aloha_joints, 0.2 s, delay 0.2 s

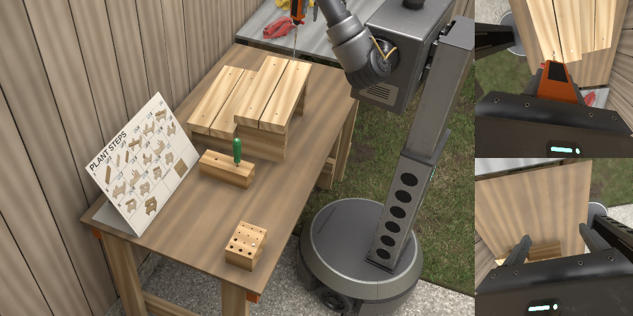R joints 122 42 -121 128 -70 13 69, 428 -291 313, 0 0 -100, -97 -23 0, 95. L joints 137 -2 -106 96 -67 45 88, 433 -17 486, 0 1 -100, 97 -23 0, 42. Torso joints 799. Base. Camera -274 1463 1338, 39 -60 -70, -84 -55 0
[2.387, -0.033, -1.845, 1.678, -1.166, 0.779, 1.529, 0.38, 2.127, 0.737, -2.103, 2.233, -1.218, 0.234, 1.197, 0.86, 0.799, 0.000, 0.000, 0.000]

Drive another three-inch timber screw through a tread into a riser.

[2.317, -0.100, -1.820, 1.682, -1.138, 0.699, 1.615, 0.23, 2.126, 0.738, -2.103, 2.237, -1.217, 0.232, 1.200, 0.86, 0.800, 0.000, 0.000, 0.000]
